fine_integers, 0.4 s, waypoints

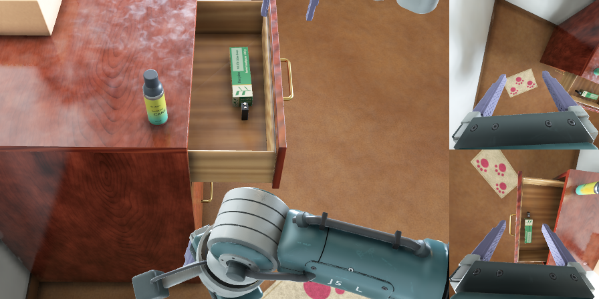R 201 -287 396, 10 9 -99, 99 -7 9, 80. L 375 303 452, 18 -7 -98, 40 -91 14, 80. Camera 363 490 1044, -3 -57 -82, -100 4 0
20086,-28681,39579,22895,21360,2112,8000,37498,30331,45187,29588,6399,2508,8000

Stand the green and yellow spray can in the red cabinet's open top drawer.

20081,-28690,35563,22895,21362,2112,8000,37492,30334,41163,29587,6399,2508,8000
